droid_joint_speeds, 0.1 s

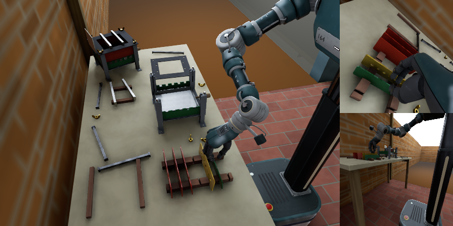R joints 61 5 -96 88 22 -81 93, 508 151 882, 3 0 -100, 100 0 3, 9, tips 15 36 123, 23 62 125, 6 59 125, -10 40 65, -22 39 59. Torso joints 801. Base. Camera 738 644 1594, -10 -72 -68, -98 18 -4

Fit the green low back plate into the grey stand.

[0.00, 0.00, 0.00, 0.00, 0.00, 0.00, 0.00, 0.86, 0.000, 0.000, 0.000, 0.000, 0.000, 0.000, 0.000, 0.000, 0.000, 0.000, 0.000, 0.000, 0.000, 0.000, 0.000, 0.000, 0.000, 0.000, 0.00]
